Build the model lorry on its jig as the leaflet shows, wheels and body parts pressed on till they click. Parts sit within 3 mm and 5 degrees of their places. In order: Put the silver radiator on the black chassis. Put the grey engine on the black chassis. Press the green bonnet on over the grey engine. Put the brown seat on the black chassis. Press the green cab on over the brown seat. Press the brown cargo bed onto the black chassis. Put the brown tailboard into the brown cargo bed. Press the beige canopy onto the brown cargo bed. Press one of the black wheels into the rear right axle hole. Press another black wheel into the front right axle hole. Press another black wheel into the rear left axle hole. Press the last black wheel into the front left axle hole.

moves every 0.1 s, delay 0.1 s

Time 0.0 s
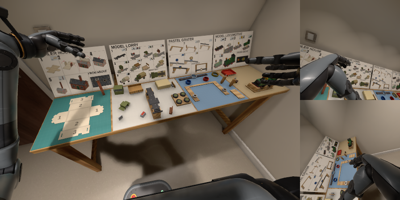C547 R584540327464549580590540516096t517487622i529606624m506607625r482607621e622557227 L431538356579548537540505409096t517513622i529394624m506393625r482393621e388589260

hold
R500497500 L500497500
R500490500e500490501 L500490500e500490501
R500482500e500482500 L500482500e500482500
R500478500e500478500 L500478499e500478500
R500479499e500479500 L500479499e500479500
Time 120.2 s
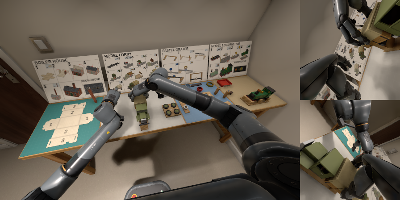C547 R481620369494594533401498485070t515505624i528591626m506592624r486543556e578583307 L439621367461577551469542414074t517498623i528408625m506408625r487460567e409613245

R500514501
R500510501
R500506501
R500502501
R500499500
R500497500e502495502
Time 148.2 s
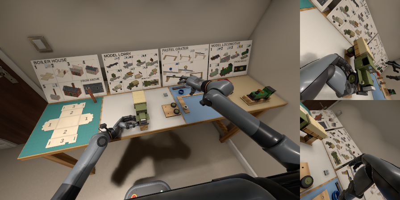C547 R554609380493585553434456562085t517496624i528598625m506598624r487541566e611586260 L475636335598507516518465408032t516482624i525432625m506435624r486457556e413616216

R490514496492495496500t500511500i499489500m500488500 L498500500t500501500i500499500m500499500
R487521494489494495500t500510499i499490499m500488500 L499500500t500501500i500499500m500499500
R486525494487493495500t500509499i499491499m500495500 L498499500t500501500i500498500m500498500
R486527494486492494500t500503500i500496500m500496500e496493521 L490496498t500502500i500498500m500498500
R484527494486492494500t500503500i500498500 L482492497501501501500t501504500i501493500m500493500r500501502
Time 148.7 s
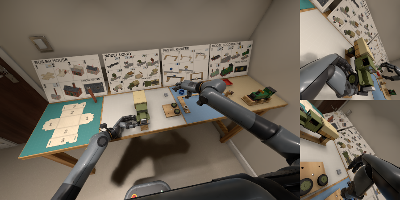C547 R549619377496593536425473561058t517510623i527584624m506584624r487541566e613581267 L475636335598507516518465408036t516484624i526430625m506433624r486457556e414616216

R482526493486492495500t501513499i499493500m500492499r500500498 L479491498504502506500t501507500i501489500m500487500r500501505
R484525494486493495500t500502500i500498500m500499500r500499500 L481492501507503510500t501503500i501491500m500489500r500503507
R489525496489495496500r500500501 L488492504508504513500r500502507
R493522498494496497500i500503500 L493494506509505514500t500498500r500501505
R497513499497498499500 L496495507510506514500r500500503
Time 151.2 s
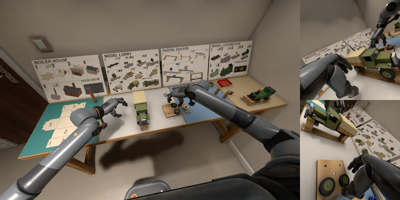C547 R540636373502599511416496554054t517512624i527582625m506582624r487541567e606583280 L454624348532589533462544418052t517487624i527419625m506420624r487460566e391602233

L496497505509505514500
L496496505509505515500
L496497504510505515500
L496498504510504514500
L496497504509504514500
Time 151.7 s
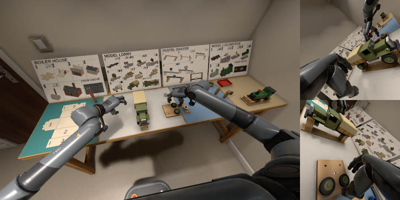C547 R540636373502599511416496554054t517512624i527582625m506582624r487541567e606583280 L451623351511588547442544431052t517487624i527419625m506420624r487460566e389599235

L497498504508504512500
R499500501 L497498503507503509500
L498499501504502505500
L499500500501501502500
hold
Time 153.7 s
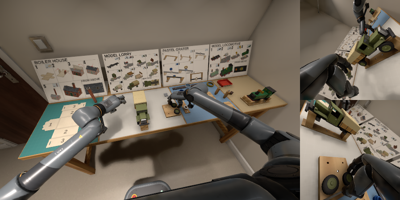C547 R540642374502599511416496554041t517514624i526572625m506572624r487541567e604585280 L449622353499583556431540440052t517487624i527419625m506420624r487460566e388598236

Ri500495500m500495500
Rt501506499i500498499m500498499r500500499
R502500500500501500500t501517498i500494499m500494498r500500497 L501500500
Rt502526495i499490497m500490496
Rt503526495i499488497m500489496r500500497
Rt505526494i499484496m500486495r500500497
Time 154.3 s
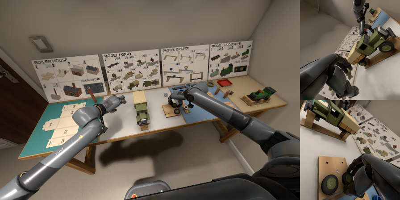C547 R541642374502599511416495555034t515519623i526570625m506569624r487541565e604585280 L449622353499583556431540440052t517487624i527419625m506420624r487460566e388599236

R500496499i499484496r500500497
R500488499500500500500t506525494r500500497
R499483499499501502500i499484496r500500497
R495483500496503505500t504522495i499486497m500490497
R492487502492506507500t503518496i499489497m500493498r500501497
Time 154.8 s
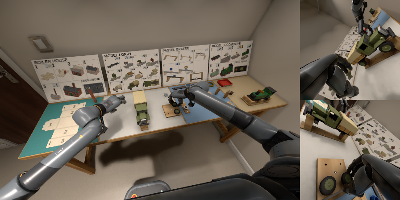C547 R540638374501599511417495555032t517519624i525568625m506566624r487541560e605584280 L449622353499583556431540440052t517487624i527419625m506420624r487460566e388599236

R488494503489508509500
R487500502488508511500t502519496
R488500502488508512500r500501499
R488500502488509512500 L500499499
R488500501488509511500
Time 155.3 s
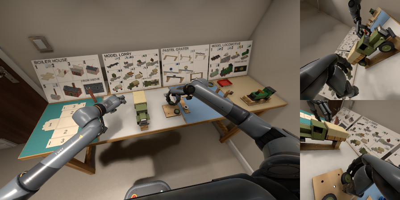C547 R534635374483598492426492567032t517519624i525568625m506566624r487542557e602586284 L449622353499583556431540440052t517487624i527419625m506420624r487460566e388599236

R488501501489509511500
R488501502489509511500
R488501502488508511500
R488501501488508511500
R488501501488509511500
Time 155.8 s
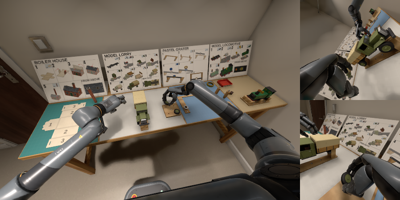C547 R526635375460588475440495580032t517519624i525568625m506566624r486542557e597590286 L449622353499583556431540440052t517487624i527419625m506420624r487460566e388598236

R488501501489509512500 L500500500
R489501501489509512500
R489502500488509511500
R488502500488509511500t501519496 L501500500
R488502501488509511500
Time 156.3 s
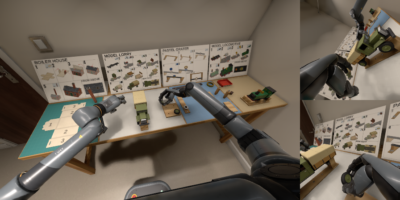C547 R519635375437570466455503589032t517519624i525568625m506566624r486542557e592594286 L449622353499583556431540440052t517487624i527419625m506420624r487460566e388598236

R488502500489509511500
R488502500489509511500
R487502500488508512500
R487502500488508512500
R487502500488509511500
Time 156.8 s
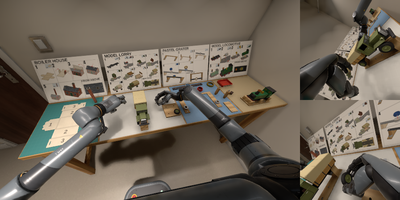C547 R511635375418546465469515594032t516519624i525568625m506566624r486542557e588599284 L449622353499583556431540440052t517487624i527419625m506420624r487460566e388599236

R487502499488509511500
R487502499488509511500
R487502499489509511500
R483501498491507510500 L499500500
R478501496494505507500
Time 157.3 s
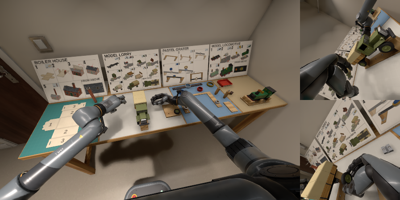C547 R503636375406519473480531593032t516519624i525568625m506566624r486542557e583604281 L449622353499583556431540440052t517487624i527419625m506420624r487460566e388599236

R481500496497502503500
R491500498499501501500
hold
hold
R501499500 L501499500
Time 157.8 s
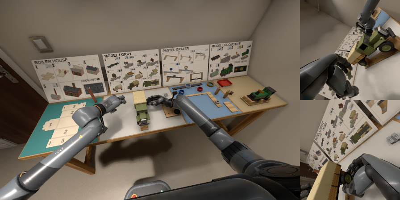C547 R496636374403511477482536592032t516519624i525568625m506566624r486542557e581607280 L449622353499583556431540440052t517487624i527419625m506420624r487460566e388598236

R499501500500499500500
R496504499500498501500
R494504499500498502500
R495502499
R496500499e501498503
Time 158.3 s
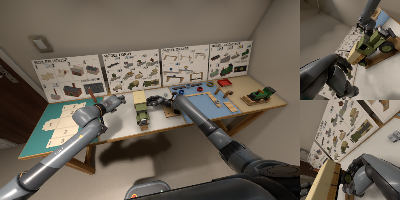C547 R495637373404509474479535591032t516519624i525568625m506566624r486542557e579607280 L449621353499583556431540440052t517487624i527419625m506420624r487460566e388598236

R497500499e502498502 L500500499
R497500499
R496500499
R495500499m500494498
R495500499
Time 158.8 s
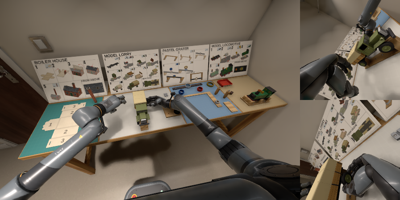C547 R493637373404509474479535591032t516519624i525568625m506566624r486542557e579607281 L449621353499583556431540440052t517487624i527419625m506420624r487460566e388598236

R497500499
hold
hold
R496500499
R492499498t502521495i499488497m500493498
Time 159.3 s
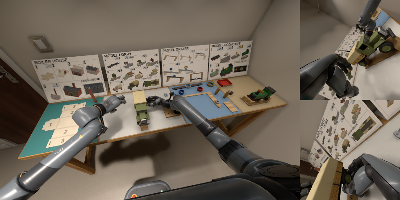C547 R491637373404509474479535591032t516519624i525568625m506566624r486542557e578607281 L449621353499583556431540440052t517487624i527419625m506420624r487460566e388598236

R490499497t502522495
R488500497t503525493i499486496m500491497
R486499496t503528493i499485496m500490497 L498500500
R485499496t503530492i499484496 L497500500
R485499496i499486496m500488495 L496501499
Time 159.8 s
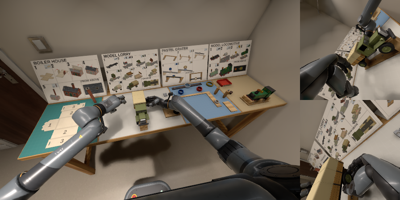C547 R489637372404509475480535591032t516519623i525568624m506566624r486542557e576607281 L449621353499583556431540440052t517487624i527419625m506420624r487460566e387598236

L496501499
R490499497
R495499498500498500500 L496500500
R498500499
R502500499 L499500500
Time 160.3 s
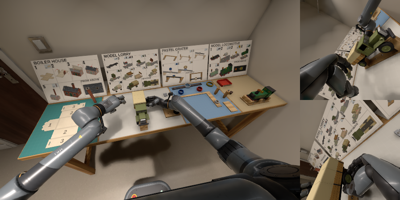C547 R489637373404509475479536591031t515518623i525567624m506565624r486542557e577607281 L448622353499583556431540440052t517487624i527419625m506420624r487460566e387598235

R504500500500500500500 L501500500
R505500500 L502500501
Rt503523495i499490498m500492497r500501499
R504500501t503521495m500493497 L502500500
Rt503524494i499488497m500491496
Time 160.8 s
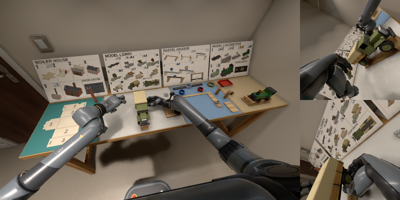C547 R492637373404509474479536591032t516519624i525568624m506565624r486543557e578607281 L449622353499583556431540440052t517487624i527419625m506420624r487460566e388599236

Rt503527493i499486496m500489496 L501500500
Rt503520496i499489497m500492497
R496499499t501499500i500501500m500501500
R493499498t498481504i501511503m500510503r500500501 L498500499
R493499498t498480504i501513503m500510503
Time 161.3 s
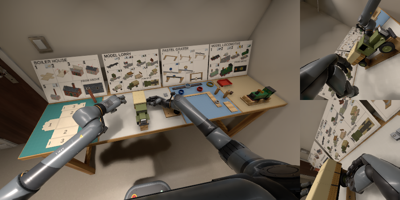C547 R492637373404509474479536591004t518538620i525557622m506558621r486543556e578607281 L450622353499583556431540440052t517487624i527419625m506420624r487460566e388599236

R494499498t499486502i501514503m500507502 L497500499
R505496501t500492501i501509501m500507501r500499501
R517493503501499499500t500492500i501509500m500510500r500498503
R525493503504497496500t501491500i501510500m500513500r500499505
R527494500508494492500t501495500r500499505 L502499500
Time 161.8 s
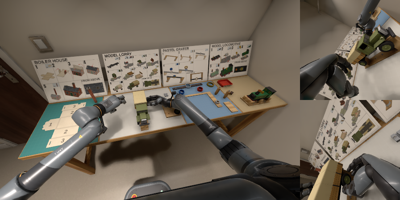C547 R495635373404510474479535591042t516515624i526575625m506572624r487542558e580606281 L449622353499583556431540440052t517487624i527419625m506420624r487460566e388598236

R523495498511493490500t501499500r500499505
R517498496512492489500r500499504 L501500500
R514499495512492489500r500499504 L500500500
R514498495511492489500
R514498495511492489500
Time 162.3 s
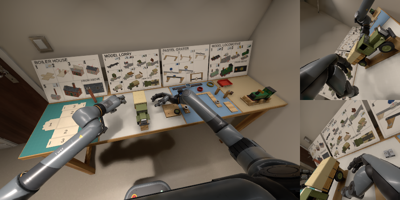C547 R507634372412533466472521594054t517511624i527582625m506582624r487541565e587602281 L449622353499583556431540440052t517487624i527419625m506420624r487460566e388599236

R514498495512491489500
R514499495512491489500
R513498495511492490500
R513498495511492489500
R514498494512492489500
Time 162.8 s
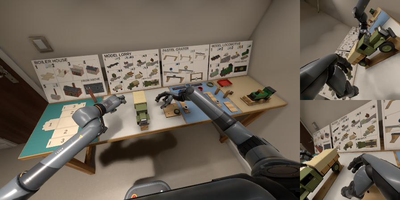C547 R515634369427558464460508591054t517511624i527582625m506582624r487540567e593597281 L449621353499583556431540440052t517487624i527419625m506420624r487460566e388598236

R513499494512491489500e512489499
R512499495512491489500
R513498495512492489500 L499500500
R513499494511492489500
R513499494511492490500
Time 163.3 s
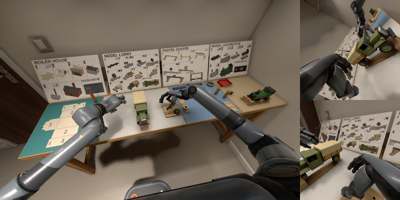C547 R523634366448580470447497585054t517511624i527582625m506582624r487540567e599592280 L449622353499583556431540440052t517487624i527419625m506420624r487460566e388598236

R513499493512492490500
R513499493512492489500
R513499494511492489500
R513500494511492489500
R513500493512492489500
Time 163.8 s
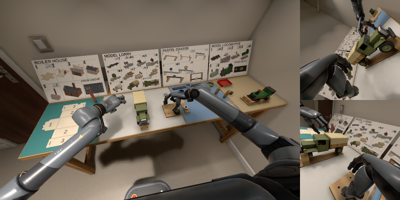C547 R531634363470594483433492574054t517511624i527582625m506582624r487540567e605587276 L449621353499583556431540440052t517487624i527419625m506420624r487460566e388598236

R513499493512492489500
R514500493511492489500
R513500493511492489500
R513501493511492490500 L501500500
R510506495509493492500
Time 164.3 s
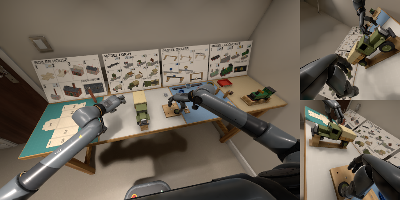C547 R540634360492600502421493561054t517511624i527582625m506582624r487540567e611582271 L449621353499583556431540440052t517487624i527419625m506420624r487460566e388598236

R507510497506496495500
R504508499503498497500 L499500500
hold
hold
hold
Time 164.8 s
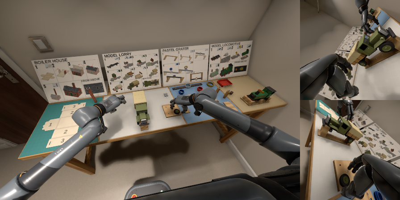C547 R543637359501599512416494554054t517511624i527582625m506582624r487540567e613581268 L449622353499583556431540440052t517487624i527419625m506420624r487460566e388598236

R500510501
R500518502500501499500
R500513501
R499504500
hold
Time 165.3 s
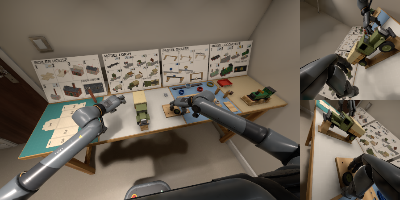C547 R543642360502599512416495555054t517511624i527582625m506582624r487540567e611583268 L449622353499583556431540440052t517487624i527419625m506420624r487460566e388598236

hold
Rt500503500i500497500m500498501
Rt500505500i500495500m500496501
Rm500495500
Rt500505500i500495500m500495500
Rt500504500i500495500m500494500
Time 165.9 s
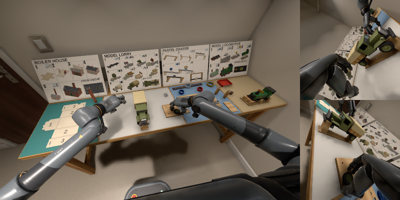C547 R543642360502599512416495555047t517515624i526578625m506578625r487540567e611583268 L449622353499583556431540440052t517487624i527419625m506420624r487460566e388598236

Rt500504500i499494500m500495500
Rt500504500i499494500m500494500
Rt500499500i499494500m500494500
Ri499494500m500495500
Ri499494500m500499500
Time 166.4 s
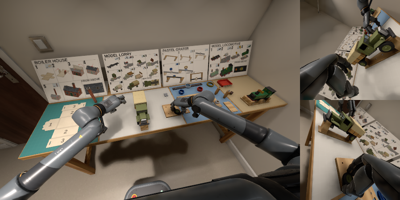C547 R543642360502599512416495555037t517517624i526570625m506570625r487540567e611583268 L449622353499583556431540440052t517487624i527419625m506420624r487460566e388598236

Rt500502500i500498500m500499500
R502502500t501512498i500494498m500495498r500500499 L501500500
Rt502522496i499490497m500490496r500500497
Rt502529493i499486496m500487495
R501500500t502528493i499486496m500487495r500500497
R501493500t502529493i499485496m500486495r500500497
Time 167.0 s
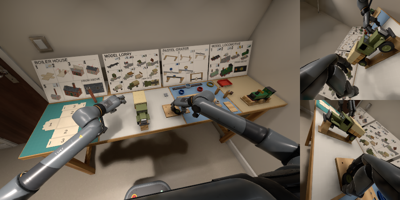C547 R543642360502599512416495555035t517517624i525568625m506568624r487540564e611583268 L449622353499583556431540440052t517487624i527419625m506420624r487460566e388599236

R500485500499500501500r500500497
R498482499497502503500t503526493r500500497
R494485497494504506500t502519496i499489497m500490497r500500497
R491491497491507509500t502518496
R489497497488508510500r500501498
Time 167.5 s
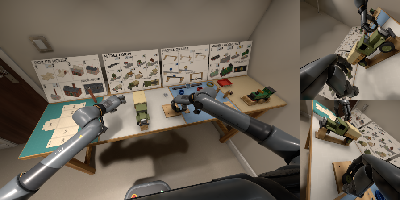C547 R542635359497600507419494558032t516519624i525568625m506567624r487540560e612581269 L449621353499582557431540440052t517487624i527419625m506420624r487460566e388598236

R489500496488508511500t502519496r500501498
R489500495488509512500
R489501495488509512500
R489501495488508511500r500501499
R490501495488508511500
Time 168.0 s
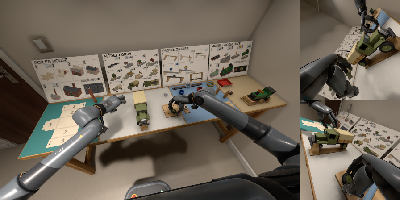C547 R535635356475596487431492572032t516519623i525567625m506567625r487541557e610585269 L449622353499583556431540440052t517487624i527419625m506420624r487460566e388598236

R490501495488509511500
R489501495488509511500
R489500495488509512500
R490501495488509512500
R489502495488508511500
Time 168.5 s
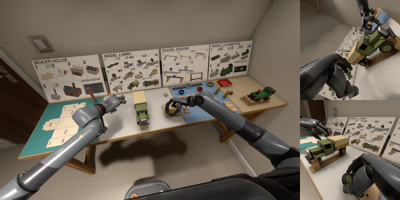C547 R528635353452583472445497584032t516519623i525567625m506567625r486542556e608589268 L449622353499583556431540440052t517487624i527419625m506420624r487460566e388598236

R489502494488508511500
R489501494488509511500
R490501494489509511500
R490501494489509512500
R490502494488509512500
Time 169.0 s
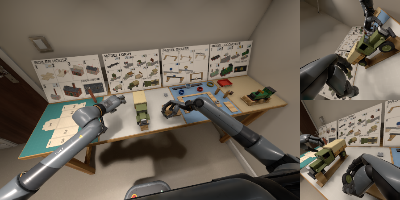C547 R522635349431563465460506591032t516519623i525567625m506567625r486542556e605594264 L449622353499583556431540440052t517487624i527419625m506420624r487460566e388598236

R489502494488508511500
R488502494488508511500
R488502493488509511500
R489502493488509512500
R489502493488508512500
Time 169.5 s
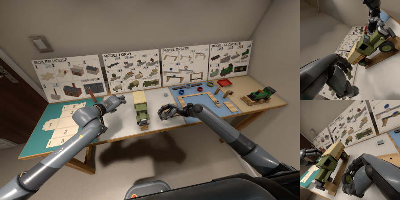C547 R515635346414537467473521594032t516519623i525567625m506567625r486542556e602600258 L449622353499583556431540440052t517487624i527419625m506420624r487460566e388598236

R488502494488508511500
R486502493489508510500
R481501492492506508500e495505494
R479500493495504505500
R486500496
